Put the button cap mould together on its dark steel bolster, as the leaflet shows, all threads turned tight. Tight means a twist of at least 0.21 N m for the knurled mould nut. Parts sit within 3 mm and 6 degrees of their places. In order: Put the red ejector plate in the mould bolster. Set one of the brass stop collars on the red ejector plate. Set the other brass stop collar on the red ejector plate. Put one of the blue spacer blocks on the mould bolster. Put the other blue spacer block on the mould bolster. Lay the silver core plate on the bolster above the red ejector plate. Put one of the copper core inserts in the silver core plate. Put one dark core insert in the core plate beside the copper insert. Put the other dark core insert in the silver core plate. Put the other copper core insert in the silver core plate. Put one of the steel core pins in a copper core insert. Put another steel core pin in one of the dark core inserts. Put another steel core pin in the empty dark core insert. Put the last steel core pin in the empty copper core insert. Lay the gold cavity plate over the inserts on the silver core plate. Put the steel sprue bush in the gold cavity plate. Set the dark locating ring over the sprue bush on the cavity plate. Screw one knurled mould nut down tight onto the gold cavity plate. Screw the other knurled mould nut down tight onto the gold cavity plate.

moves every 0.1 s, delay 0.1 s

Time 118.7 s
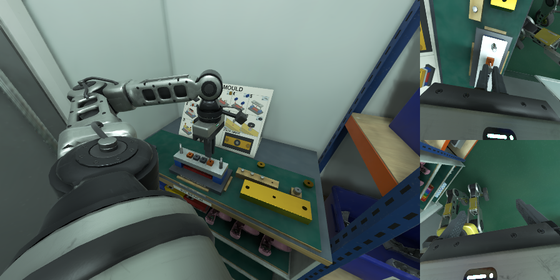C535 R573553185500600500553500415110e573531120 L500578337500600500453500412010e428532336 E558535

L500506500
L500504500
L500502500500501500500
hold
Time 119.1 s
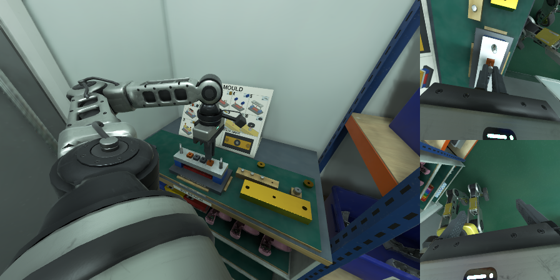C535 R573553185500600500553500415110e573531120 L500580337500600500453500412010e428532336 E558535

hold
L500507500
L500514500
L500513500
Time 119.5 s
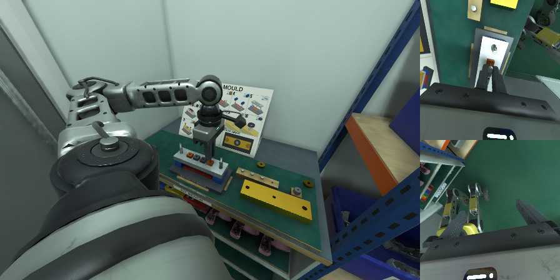C535 R573553185500600500553500415110e573531120 L500581337500600500453500412010e428532335 E558535

L500508500
hold
L500501500500500500511
hold
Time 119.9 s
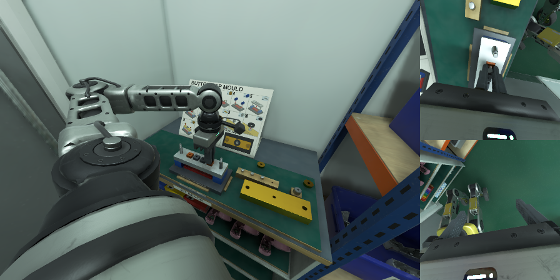C535 R573553185500600500553500415110e573531120 L500585337500600500453500412010e427532335 E558535

hold
hold
L500498500
L500488500
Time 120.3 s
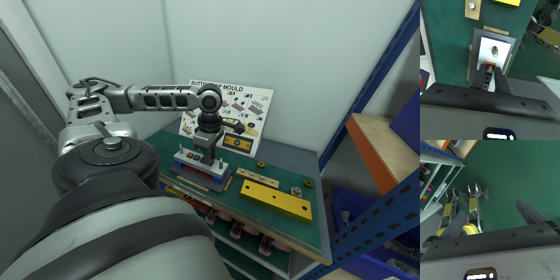C535 R573553185500600500553500415110e573531120 L500585337500600500453500412021e427532335 E558535

L501478500
L506474499
L515477498
L533486495
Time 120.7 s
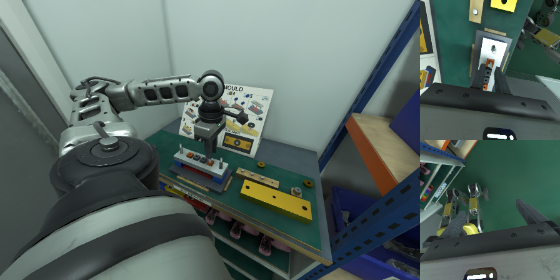C535 R573553185500600500553500415110e573531120 L501576336500600500453500412021e429532336 E558535

L550498492500500500505
L559511491
L559522491
L557531491e559514511
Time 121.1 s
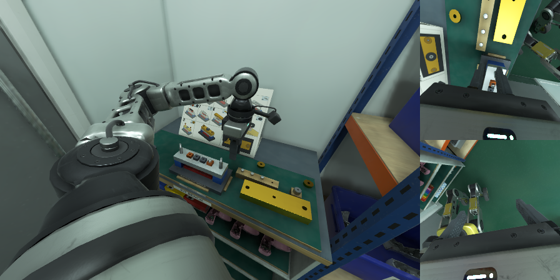C535 R573553185500600500553500415110e573531120 L523577333500600500452500412026e450537347 E558535

L552536492
L541531494
L529523496
L515513498
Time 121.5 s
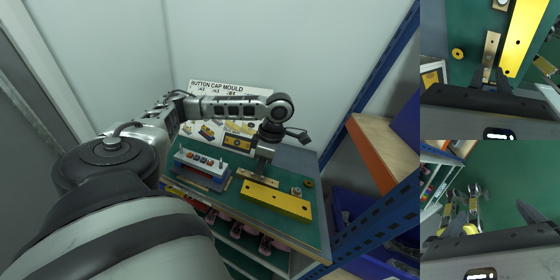C535 R573553185500600500553500415110e573531120 L542590330499600500453500412026e472543350 E558535

hold
L500500501
hold
L500501501
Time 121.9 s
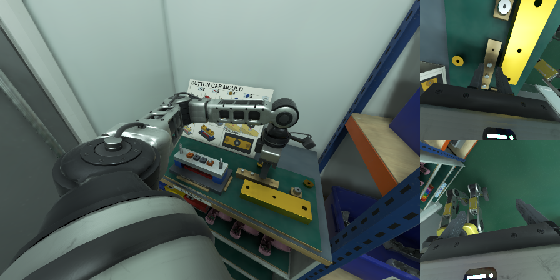C535 R573553185500600500553500415110e573531120 L545592329500600500453500412026e476545350 E558535

L500507500
L500513500
L500512500
L500509500
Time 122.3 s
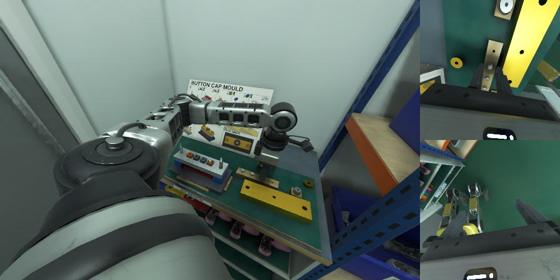C535 R573553185500600500553500415110e573531120 L545596330500600500453500412026e476545349 E558535

L500507500
L500506500
hold
L500501500
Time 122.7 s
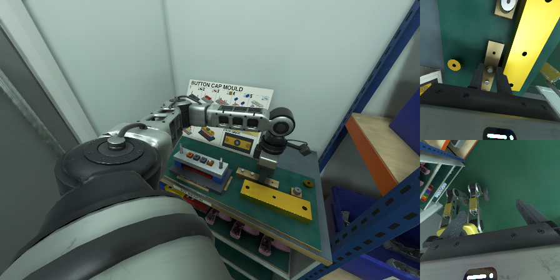C535 R573553185500600500553500415110e573531120 L545598330500600500453500412026e476547349 E558535

L500500500500500500474
hold
hold
hold
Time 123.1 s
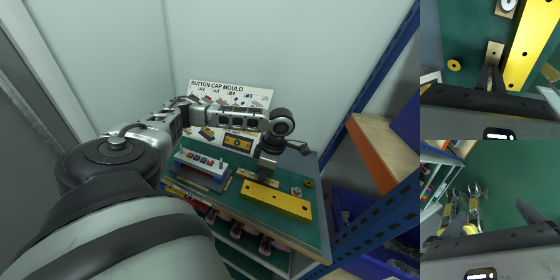C535 R573553185500600500553500415110e573531120 L545599330500600500453500412010e476547349 E558535

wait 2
L500489500
L499475500
L497458500
L492447501
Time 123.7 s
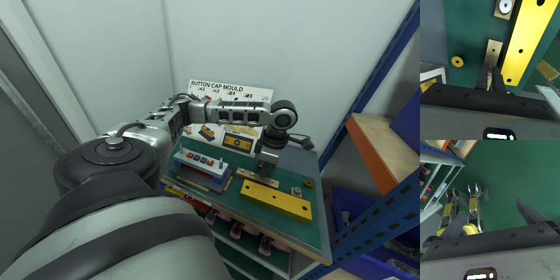C535 R573553185500600500553500415110e573531120 L545591330500600500453500412010e476545349 E558535

L476452505
L458465509
L445482511
L439494512
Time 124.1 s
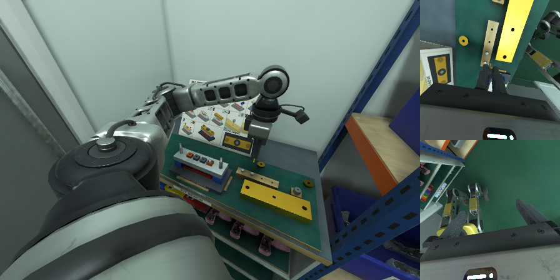C535 R573553185500600500553500415110e573531120 L532573332501600500452501412010e468538350 E558535

L436500513
L437501512
L442502511
L451504510
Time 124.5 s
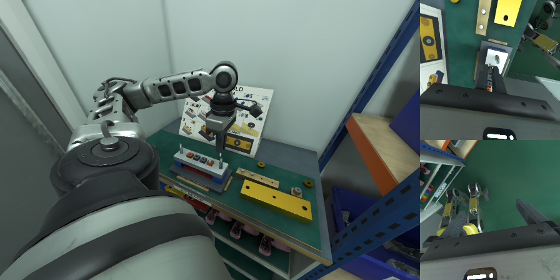C535 R573553185500600500553500415110e573531120 L505573338501600500453501412010e438534342 E558535

L469508506e470495477
L485511503
L496508502
hold
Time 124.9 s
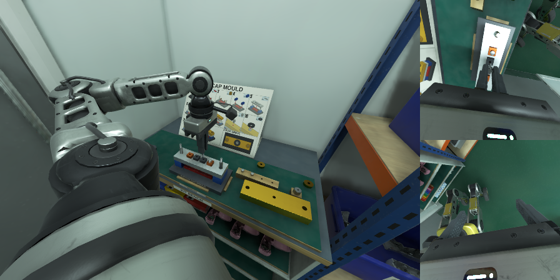C535 R573553185500600500553500415110e573531120 L494576340500600500453500412010e423531331 E558535

hold
hold
L500502500
L500503500
L500504500
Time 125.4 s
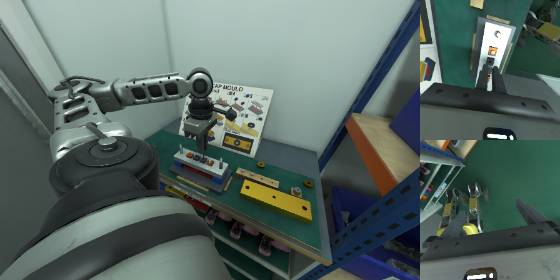C535 R573553185500600500553500415110e573531120 L494577340500600500453500412010e422531331 E558535

L500505500
L500506500
L500506500
L500504500
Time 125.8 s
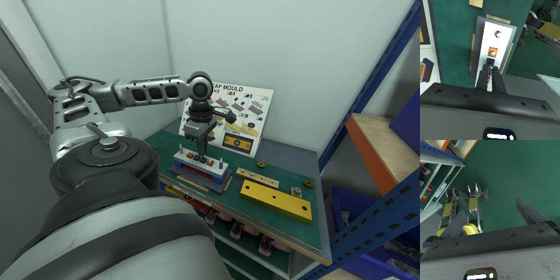C535 R573553185500600500553500415110e573531120 L494579340500600500453500412010e422530331 E558535

hold
hold
L500508500
L500515500
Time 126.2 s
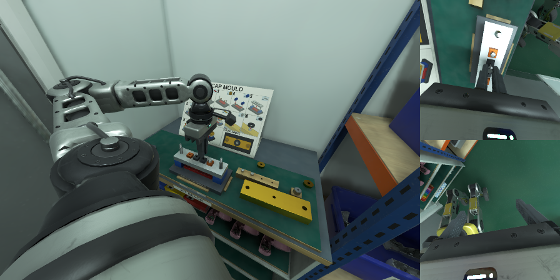C535 R573553185500600500553500415110e573531120 L494580340500600500453500412010e422530331 E558535

L500513500
L500507500
L500503500
L500501500500499500511
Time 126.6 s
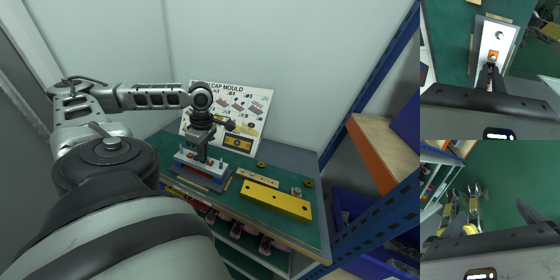C535 R573553185500600500553500415110e573531120 L494585340500600500453500412010e422530331 E558535

hold
hold
hold
L500498500
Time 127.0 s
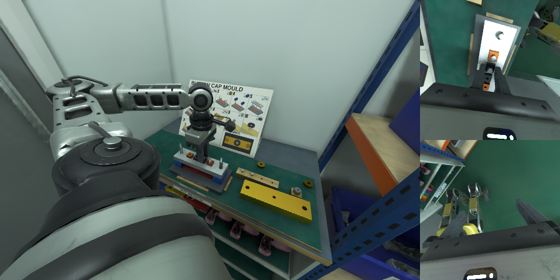C535 R573553185500600500553500415110e573531120 L494585340500600500453500412021e422530331 E558535

L501489500
L506478499
L521474497
L537476495500500500505
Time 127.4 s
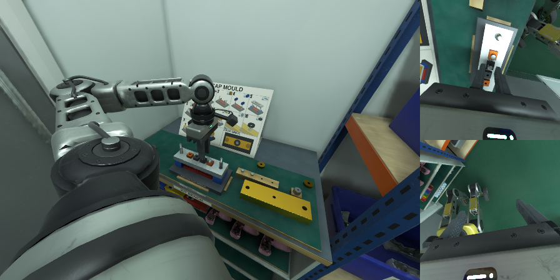C535 R573553185500600500553500415110e573531120 L496579340500600500453500411021e423530332 E558535

L552486493
L560497492
L563509491
L560519491e561511517
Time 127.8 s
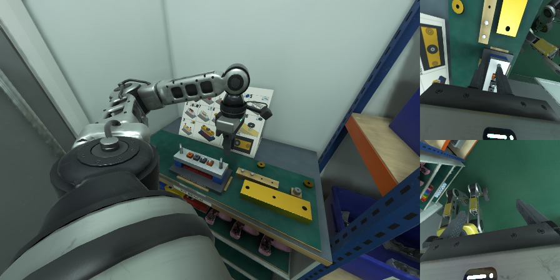C535 R573553185500600500553500415110e573531120 L518575337500600500453500412026e445535345 E558535

L548532493e548512508
L534540495e530513503
L517535497e515512500
L506522499
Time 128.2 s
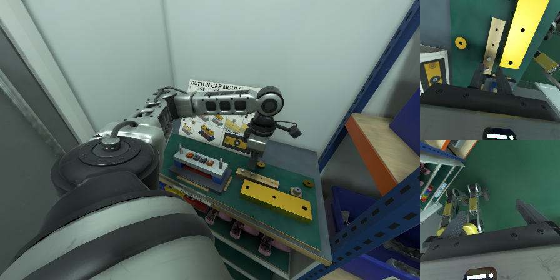C535 R573553185500600500553500415110e573531120 L537588333499600500453500412026e466541350 E558535

L500511500
hold
hold
hold
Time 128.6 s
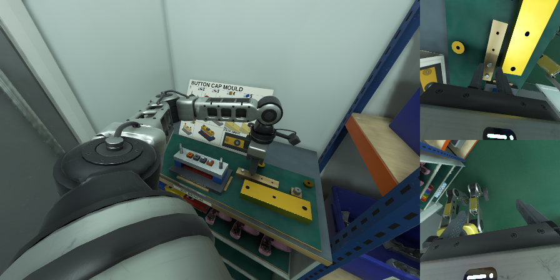C535 R573553185500600500553500415110e573531120 L537592334500600500453500412026e467543350 E558535

L500507500
L500513500
L500513500
L500509501
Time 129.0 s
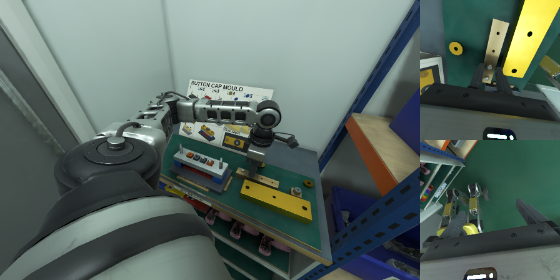C535 R573553185500600500553500415110e573531120 L537596334500600500453500412026e467544350 E558535

L500507500
L500506500
hold
hold
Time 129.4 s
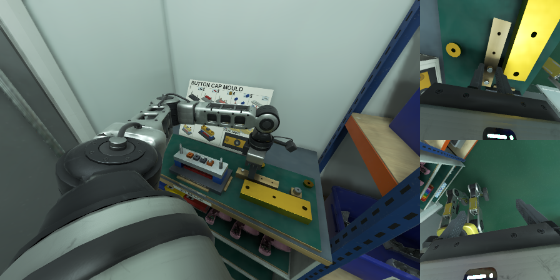C535 R573553185500600500553500415110e573531120 L537599334500600500453500412026e467545349 E558535

L500500500500501500474
hold
hold
hold
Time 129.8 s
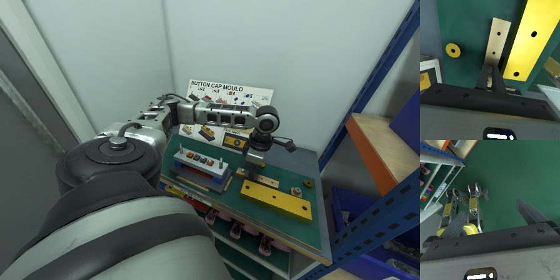C535 R573553185500600500553500415110e573531120 L537599334500600500453500412010e467545349 E558535

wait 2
L500489500
L499477500
L496460501
L490450502
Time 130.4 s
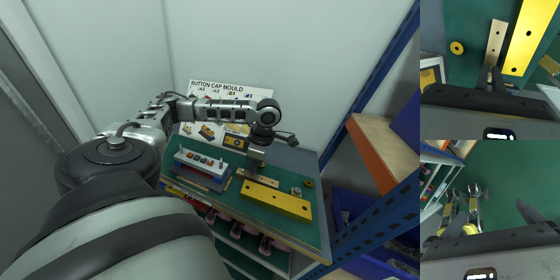C535 R573553185500600500553500415110e573531120 L537592334500600500453500412010e467544350 E558535

L474452505
L457463508
L445479510
L440493511
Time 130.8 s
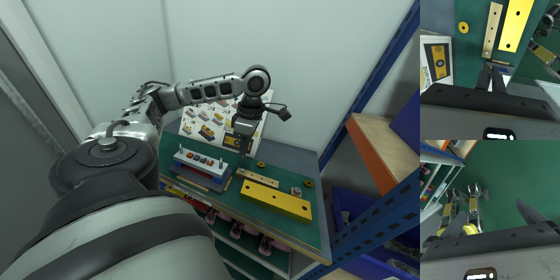C535 R573553185500600500553500415110e573531120 L524573336501600500453501412010e457537349 E558535

L439500511
L440501511
L446502510e447490463
L455504508e460494466
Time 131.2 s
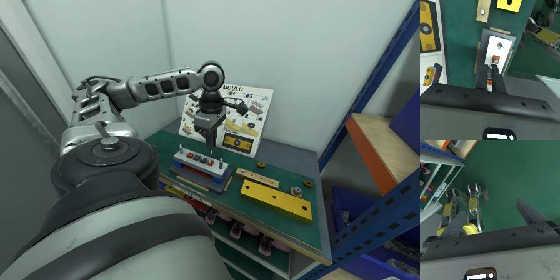C535 R573553185500600500553500415110e573531120 L498573341501600500453500412010e430532337 E558535

L472508505
L487510502
L497507501
hold
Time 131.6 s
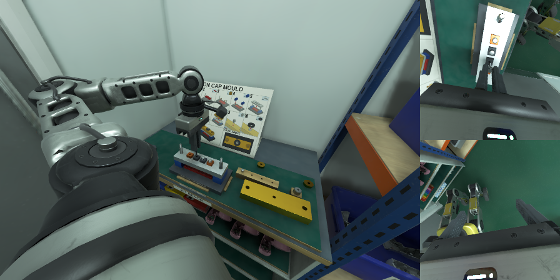C535 R573553185500600500553500415110e573531120 L487576343500600500452500412010e418530326 E558535

hold
L500502500
L500504501
L500505501
L501505500
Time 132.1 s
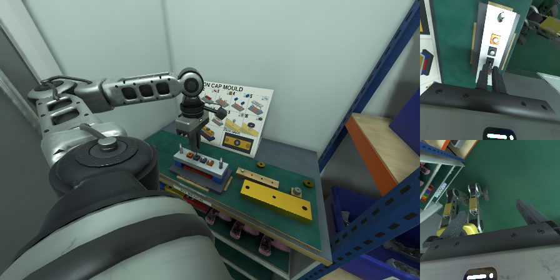C535 R573553185500600500553500415110e573531120 L487577343500600500452500412010e418530326 E558535

L500505500
L500506500
hold
hold
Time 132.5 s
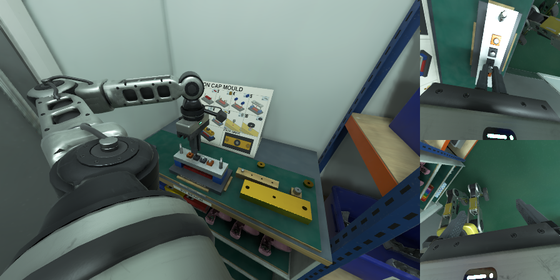C535 R573553185500600500553500415110e573531120 L488580343500600500453500412010e418529326 E558535

L500500500
hold
L500501500
L500508500
L500514500
L500513500
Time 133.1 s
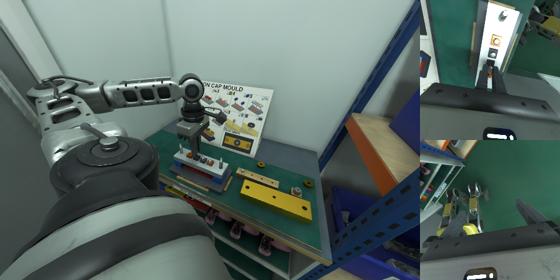C535 R573553185500600500553500415110e573531120 L488581343500600500453500412010e417529326 E558535

L500508500
hold
L500500500500499500511
hold
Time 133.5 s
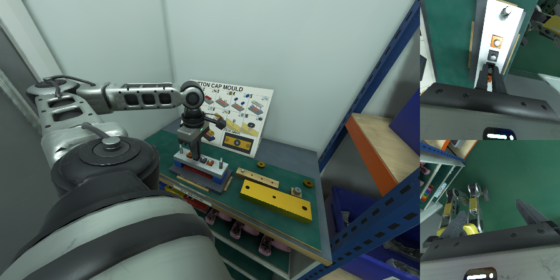C535 R573553185500600500553500415110e573531120 L488585343500600500453500412010e417529326 E558535

L500500500500500500500
hold
L500498500
L502489500
L506478499
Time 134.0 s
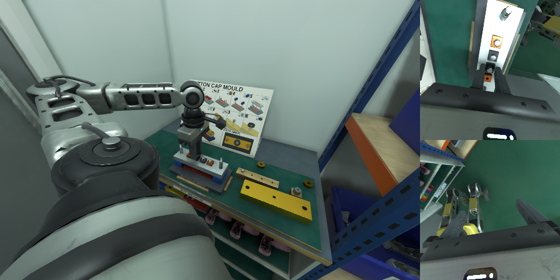C535 R573553185500600500553500415110e573531120 L488585343500600500453500412021e417529326 E558535

L521474497
L538476496500500500505
L553487494
L562498492
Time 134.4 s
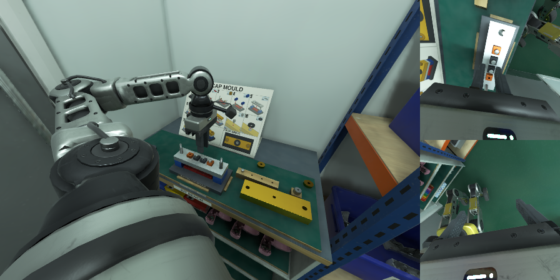C535 R573553185500600500553500415110e573531120 L496575342500600500453500412026e426531334 E558535

L563511492
L559521493e560512523
L544533494e541511512
L527538496
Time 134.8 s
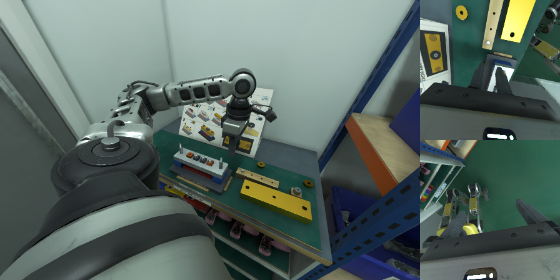C535 R573553185500600500553500415110e573531120 L522578339499600500453499412026e452537348 E558535

L512533498
L503521500
L500510500
hold
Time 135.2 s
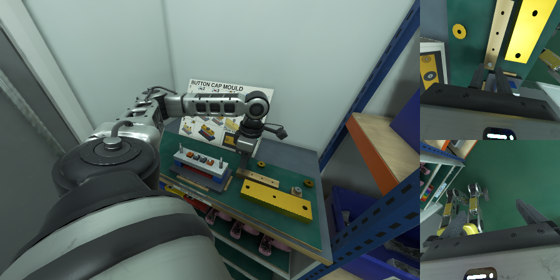C535 R573553185500600500553500415110e573530120 L530591338500600500453500412026e459540349 E558535

hold
hold
L500506500
L500513500
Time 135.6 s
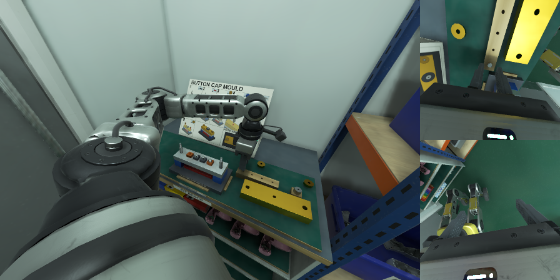C535 R573553185500600500553500415110e573530120 L530592338500600500453500412026e458541349 E558535

L500513500
L500509500
L500507500
L500506500
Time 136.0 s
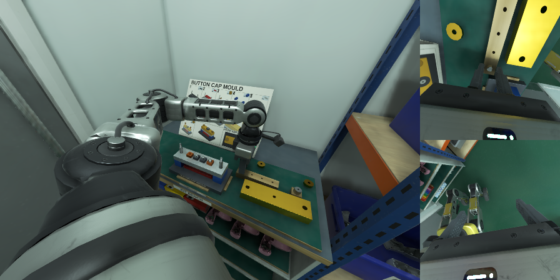C535 R573553185500600500553500415110e573530120 L530597338500600500453500412026e458542349 E558535

hold
L500501500
L500500500500500500474
hold
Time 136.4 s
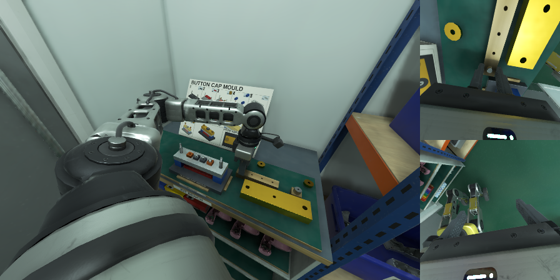C535 R573553185500600500553500415110e573530120 L530598338500600500453500412025e458542349 E558535

hold
hold
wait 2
L500489500
L500476500
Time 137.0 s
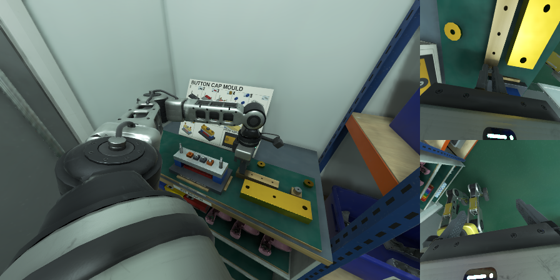C535 R573553185500600500553500415110e573530120 L530598338500600500453500412010e458542349 E558535

L498460501
L493449501
L478452504
L461464507
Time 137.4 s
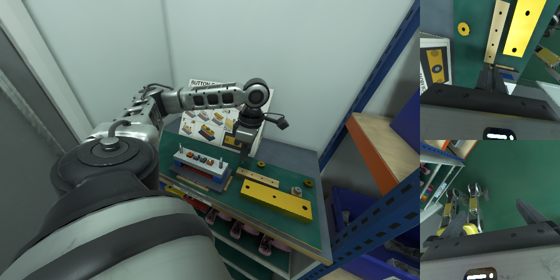C535 R573553185500600500553500415110e573530120 L527579338501600500453500412010e458539349 E558535

L448480509
L441493510
L438499511
L439501511
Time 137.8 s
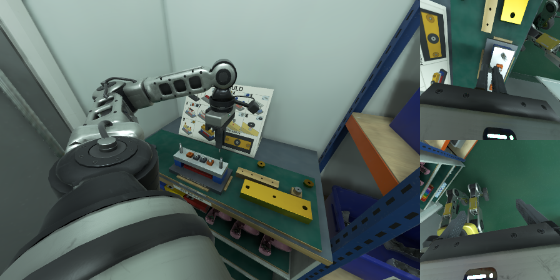C535 R573553185500600500553500415110e573530120 L505572342501600500453500412010e437534342 E558535

L445502510
L454505508
L472508505
L488510502
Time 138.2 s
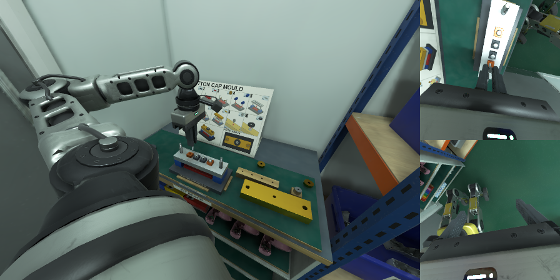C535 R573553185500600500553500415110e573530120 L483574346500600500453500412010e416529325 E558535

L497507501
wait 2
L500500500
hold
L500502500
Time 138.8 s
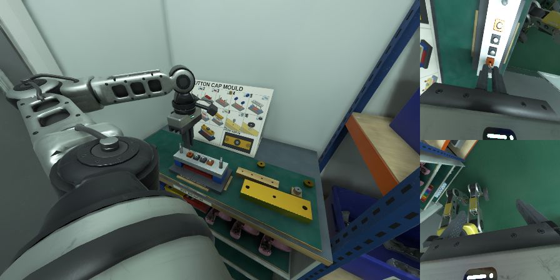C535 R573553185500600500553500415110e573530120 L481576346500600500453500412010e414528322 E558535

L500503500
L500504500
L500505499
L500506499
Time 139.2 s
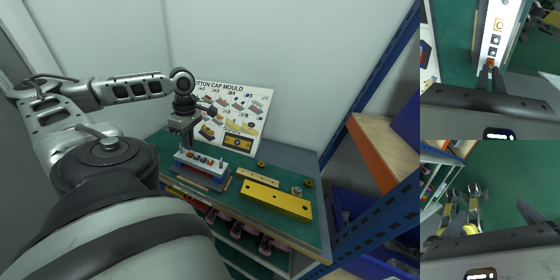C535 R573553185500600500553500415110e573530120 L481577346500600500453500412010e414528322 E558535

L500506500
L499504501
hold
L500500500
